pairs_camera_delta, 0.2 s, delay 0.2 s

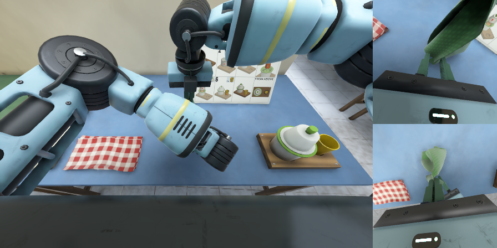R 9 -83 413, 0 50 87, 100 -3 2, 3. L 7 31 494, -35 -18 92, 89 -37 26, 26. Base. Head 0 54. Camera 497, 0 -59 -81

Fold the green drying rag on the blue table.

R: position x=+0 y=+0 z=+0 grip=+2 | L: position x=+0 y=+0 z=+0 grip=-26 | base forward=+0 left=+0 turn_left=+0.0 | head pan=-0.1 tilt=+0.0
